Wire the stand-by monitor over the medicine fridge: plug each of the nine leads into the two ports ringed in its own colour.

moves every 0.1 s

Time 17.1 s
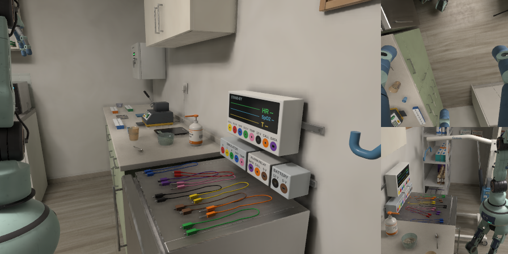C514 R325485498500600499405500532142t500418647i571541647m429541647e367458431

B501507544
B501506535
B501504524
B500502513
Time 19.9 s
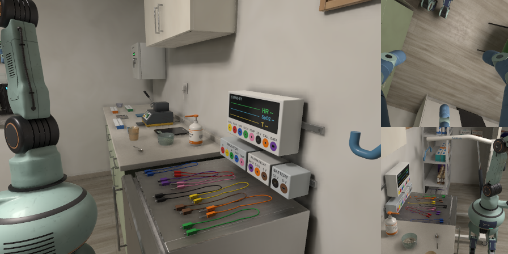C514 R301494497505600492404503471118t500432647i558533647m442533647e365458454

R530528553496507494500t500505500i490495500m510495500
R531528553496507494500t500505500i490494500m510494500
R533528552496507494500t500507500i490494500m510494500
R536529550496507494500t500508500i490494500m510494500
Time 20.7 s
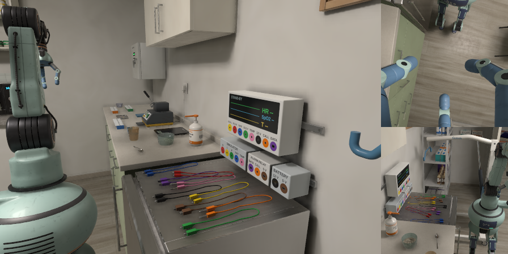C514 R335519536514596474401512491072t500449647i535520647m465520647e359463472

R555527527495508498500t500510500i489494500m511494500
R558527522495507498500t500512500i489494500m511494500
R560526518495507499500t500512500i489494500m511494500
R561525513495507500500t500512500i494496500m506496500
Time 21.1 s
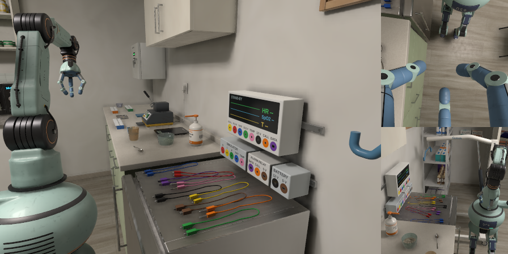C514 R360531545511593465401513502044t500463647i523513647m477513647e363466481

R559524510495507500500t500513500i495497500m505497500
R551519506496506500500t500513500i496498500m504498500
R541515504497504500500t500503499i494497498m506497498
R534512501497503500500t500514494i480488489m520488489
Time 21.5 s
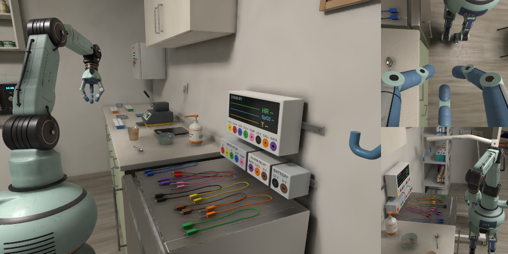C514 R380538547507591458401511509028t500474646i517510646m483510646e370469487

R535512500497504501500t500506498i494496497m506496497
R544516497497505502500t500516494i485491491m515491491
R555520493497506502500t500497503i511506505m489506505
R560523488496507503500i510506505m490506505
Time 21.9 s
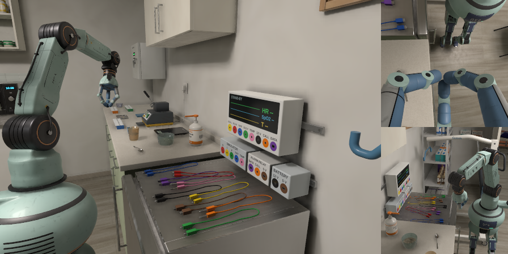C514 R401546545499589454402508517009t500484644i510505642m490505642e378471492

R559523483496508503500
R558523477497508503500
R555522472499508504500
R552521468499508504500
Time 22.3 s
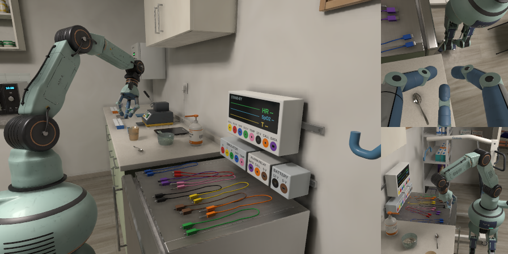C514 R425556534487586451404502529025t500479646i518510646m482510646e390475494

R551522464499508504500
R547521461500508505500
R544520458500508505500
R541519455500508505500
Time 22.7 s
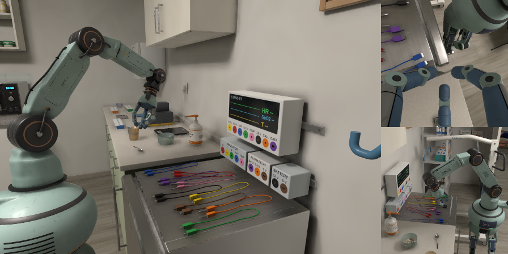C514 R443564519476585453408496540025t500479646i518510646m482510646e404477491

R540519452501508505500
R536518452501507505500
R531516454501506505500
R524514461501505504500
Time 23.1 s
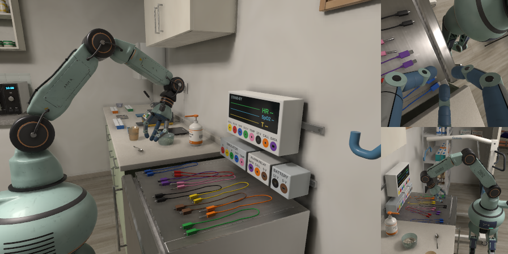C514 R459572499463583458414487550025t500479646i518510646m482510646e417480484

R519510469501504503500
R519510467501505504500
R522512462501506505500
R525515457501506505500
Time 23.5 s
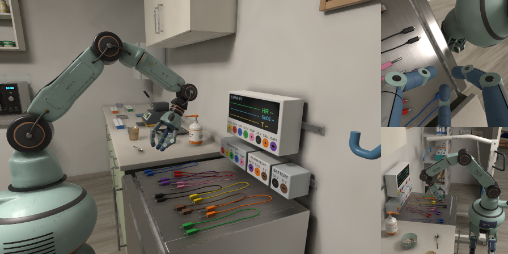C514 R469577481453581464421479557025t500479646i518510646m482510646e427483478

R527517453501506506500
R527517452500506506500
R526517454500506506500
R525517456500506505500
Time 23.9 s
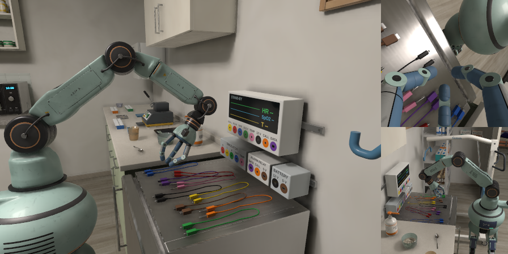C514 R480585461442576470429471565025t500479646i518510646m482510646e441492468

R523518458500505505500
R521518460500505505500
R519517464500505505500
R512510479
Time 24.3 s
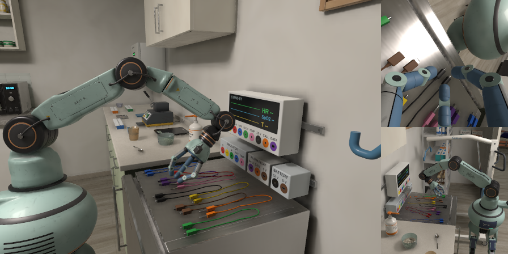C514 R488591446435572475436466569025t500479646i518510646m482510646e453505457

R504504494
hold
hold
R500500500500500500500
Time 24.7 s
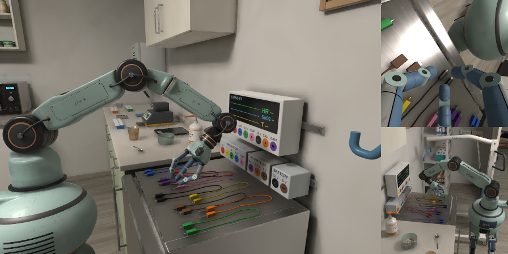C514 R489592445435571475437466570025t500479646i518510646m482510646e454507456

hold
R504505493500501501500
R511513481500503503500
R513521476500503504500
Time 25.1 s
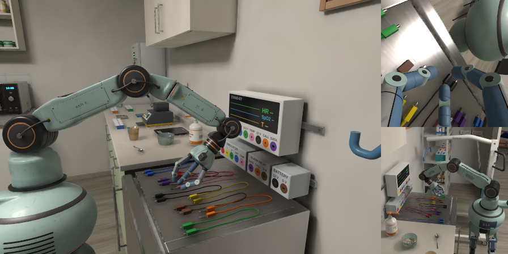C514 R492596440432569477440464571025t500479646i518510646m482510646e457511454

R510527482500502503500
R505529491
R501529497
R500521499
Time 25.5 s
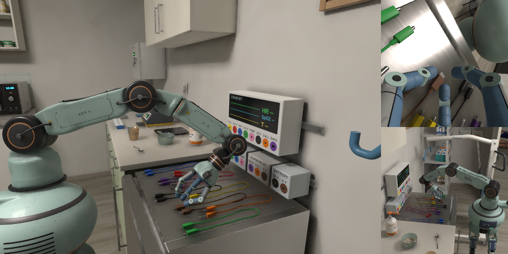C514 R494608436430568478441463572025t500479646i518510646m482510646e462523450

R500510500
hold
hold
hold
hold
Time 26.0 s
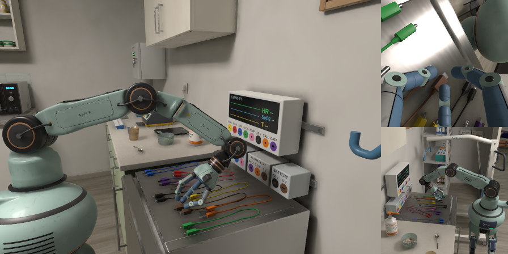C514 R494609436430568478441463572025t500479646i518510646m482510646e462524450

R497501509500498500500t500499500i502501500m498501500
R494503517500496500500
R494506517500496500500
R496508510
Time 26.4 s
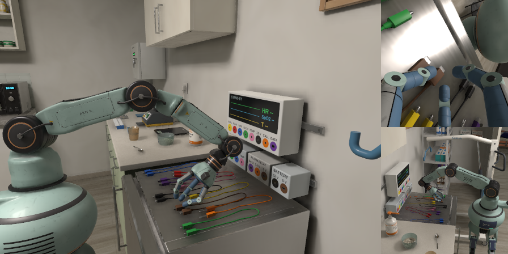C514 R492610441431568474438463569028t500478646i519511646m481511646e461523454

R500506502500499500500
R502503497
R501506498
R499510501t500504500i496498500m504498500
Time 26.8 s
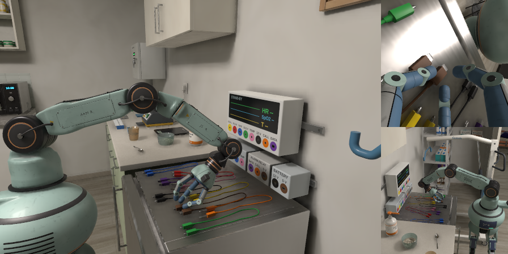C514 R492613441432568474437463569029t500478646i519511646m481511646e462525455

R500508501
R501504499t500503500
R501502498t500501501i496498500m501499500
R501502498t500497501i496498500m499500500
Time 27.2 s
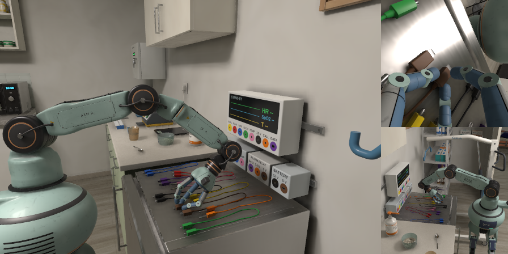C514 R493615441432568474437464569021t500483646i516509646m484510647e462526455

Ri496498500
R501501499t500504498i495497497m507495497
Rt500510496i489494493m514491493
R500499499t500514493i485491489m519488489
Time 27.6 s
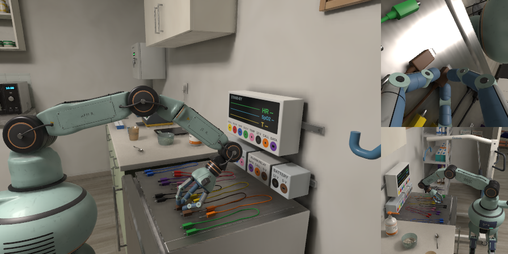C514 R493615441432568474437463569014t500484645i509506644m486510646e462527455

R500493500t500509496i493496496m511491494
R500486500t500504498i503502502m503492497
R500483500t500506498m505490496
R500484500t500507497i502501502m507489495
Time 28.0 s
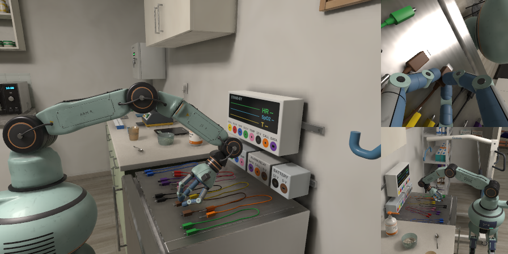C514 R493611441432568474437463569009t500485645i505503641m487511646e461523454

R500490500t500506497m506491496
Rt500505497i501500500m504492497
Rm503492497
Rt500505498
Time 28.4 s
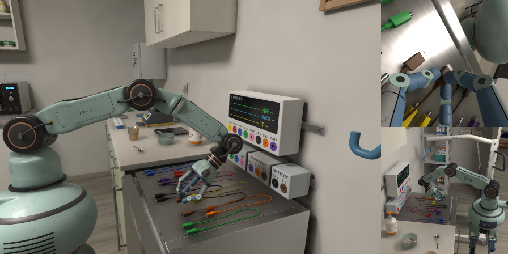C514 R493608441432568474437463569011t500484645i507504642m487510646e461522454

hold
hold
R500485500497505495500
R502472501493511488500
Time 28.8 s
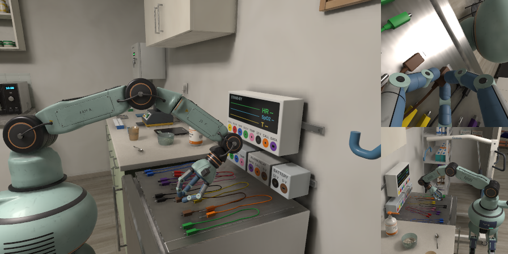C514 R493606441433570475438467571012t500484646i508504642m485509646e460519454

R507472503490517482500t500507497i499499499m506492496
R514479505489523479500t500506497i499500500m505493497
R519485506489526477500
R520489507490528477500i500500501
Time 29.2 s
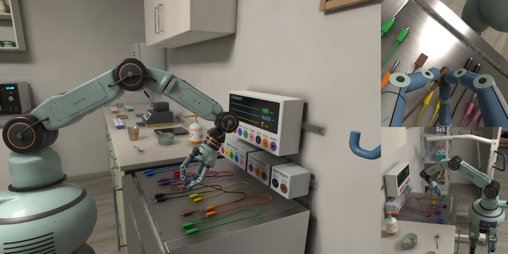C514 R498597443447582480455492589012t500484646i507504642m485509646e453505453

R519492507492527479500t500507497i499499499m507491495
R519493506494526481500t500505498i501500500m505492497
R516495505497522485500
R514497505498519487500
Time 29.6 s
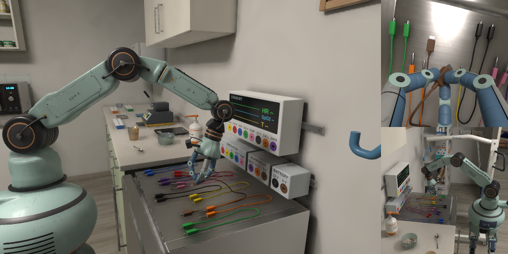C514 R506594446467593488494511599012t500484646i507504642m485509646e449497453

R516497506499523485500
R519496507500528482500
R520496506501531482500t500506497i499500500m506492496
R520497507503533483500t500508497i497499499m508491495
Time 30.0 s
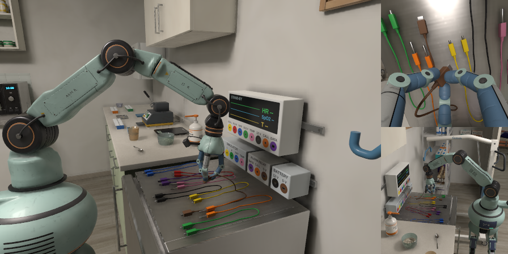C514 R516592449489599496539508592012t500484646i508504642m485509646e445492452

R521499508506533483500t500509496i495497498m510490494
R521499508507532484500t500511495i494497496m512489492
R520500507509533485500t500509496i497498498m510490493
R520500507511532486500t500510495i498499498m511488492
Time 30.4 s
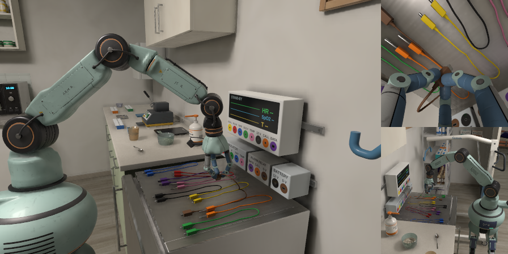C514 R525592453513599506578486561008t500485645i503502640m486510646e442488451

R520501507513532486500t500511494i498498498m512487491
R519502507514530487500t500513493i496497497m514486490
R516502506513524490500i496498498
R514502505513520492500
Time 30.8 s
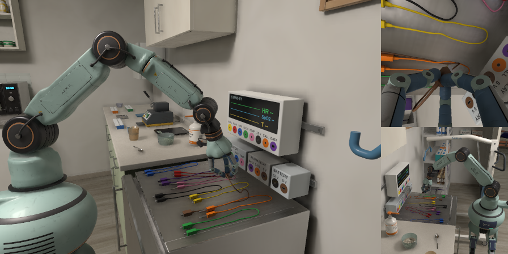C514 R534593456535593513591463517007t500485645i502501639m486510646e440487451

R514503505514520492500t500510495i500500501m511487492
R516503506516522492500t500508496i503501502m508488494
R516503507517521493500t500510495i501500501m510487493
R516503507517519493500t500512494i499499499m512486491
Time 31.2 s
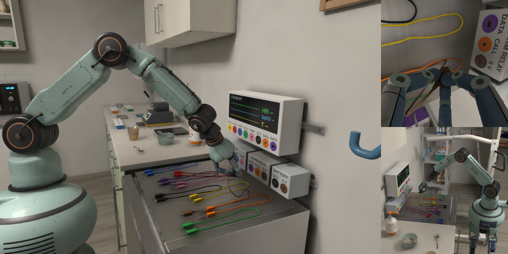C514 R541594458550584520586454478008t500485645i503502640m486510646e442488451

R515503506516517493500t500513493i495498497m514485490
R514503505516516494500
R515503505516515494500t500511495i499499499m511487492
R517503505516514494500t500509496i502501501m509487493
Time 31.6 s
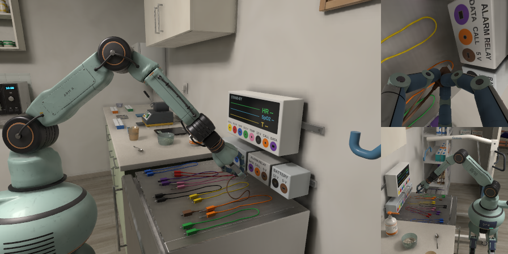C514 R548595461563574524572456447007t500485645i502501640m486510646e445491450

R520505506516512493500t500511495i500499500m511486492
R523508506514509493500t500512494i498499499m513485491
R523509504509506495500t500513493i495498497m513485490
R517508502505503497500
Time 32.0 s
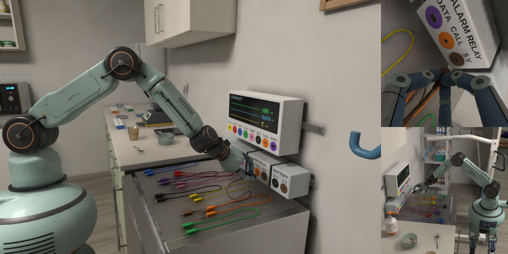C514 R557598463572563528560462430007t500485645i502501640m486509646e450499450

R509505501t500511495i499499499m511486492
Rt500509496i502501501m508488494
hold
hold
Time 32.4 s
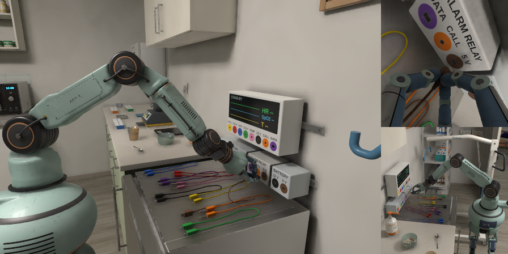C514 R560599463573562528559462429008t500484646i503501640m486509646e452501450

Rt500507497i503502502m505490496
Rt500506497i504503503m503492497
hold
hold
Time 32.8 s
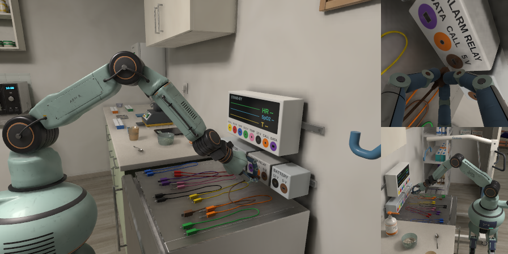C514 R560599463573562528559462429012t500484645i506504642m484509646e452501450

Rm506492496
hold
hold
R503499501
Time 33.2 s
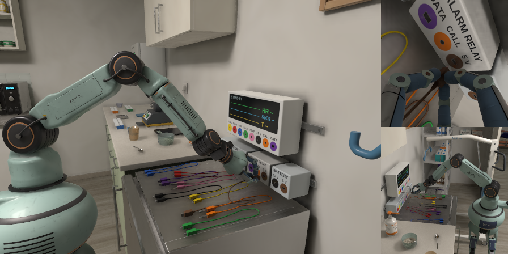C514 R560599463573562528559462429012t500485645i507504643m484509646e452501450

R505499502
R506499503t500505498
R507500503
R506501502
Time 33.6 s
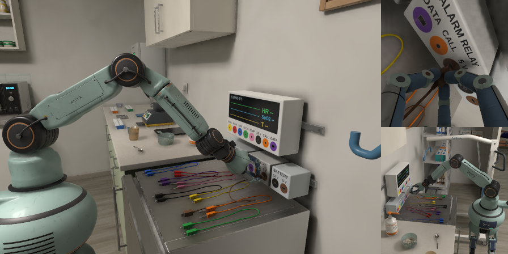C514 R563599464573562528559462429012t500484646i507504643m484509646e453502451

R504501501
R502501500
R502502499m507493496
R503501500
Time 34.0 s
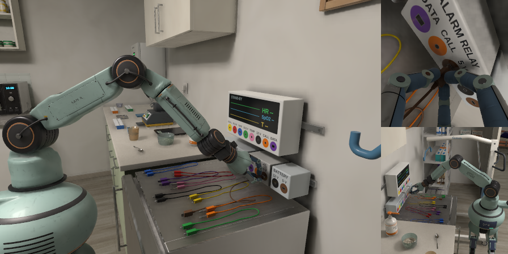C514 R564600464573562528559462429012t500484646i507504643m484509646e453504451

R502500501500500499500
R501500502501500497500i500499499m508493496
R501500501502500494500t500507497i498498499m510492495
R501499500502500495500t500509495i496497497m512492493
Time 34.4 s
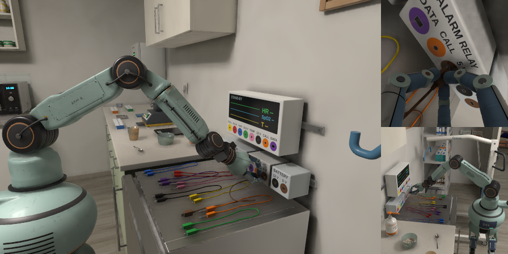C514 R564600465576557529557460428011t500484646i506503642m484509646e454504451

Rt500510495i494497497m514491493
R501500500500500499500t500512494i494497496m515490491
Rt500512494i494497496m516488490
Ri496498497m515487490
